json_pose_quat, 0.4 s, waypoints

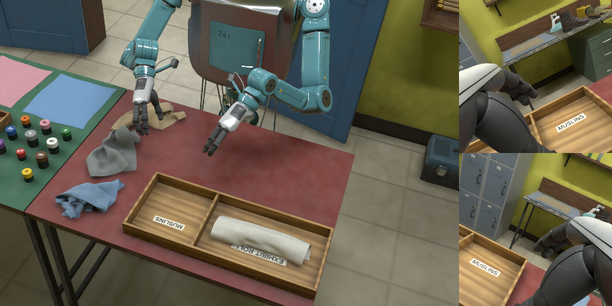R 588 -126 988, 24 36 -90, 97 -6 23, 88, tips 15 -5 124, 21 98 126, 4 99 125. L 600 72 988, 20 -38 -90, -97 6 -23, 88, tips 15 5 124, 21 -99 125, 4 -99 125. Base. Camera 1642 373 2025, -69 -17 -70, -29 95 6
{"right": {"position": [0.588, -0.126, 0.988], "rotation": [0.046, -0.693, -0.686, -0.217], "gripper": 0.088, "thumb": [0.015, -0.005, 0.124], "index": [0.021, 0.098, 0.126], "middle": [0.004, 0.099, 0.125]}, "left": {"position": [0.600, 0.072, 0.988], "rotation": [0.056, 0.652, -0.726, 0.212], "gripper": 0.088, "thumb": [0.015, 0.005, 0.124], "index": [0.021, -0.099, 0.125], "middle": [0.004, -0.099, 0.125]}, "base": [0.000, 0.000, 0.000]}

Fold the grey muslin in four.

{"right": {"position": [0.588, -0.124, 0.988], "rotation": [0.045, -0.694, -0.686, -0.216]}, "left": {"position": [0.600, 0.074, 0.988], "rotation": [0.057, 0.652, -0.726, 0.213]}, "base": [-0.001, -0.009, 0.000]}
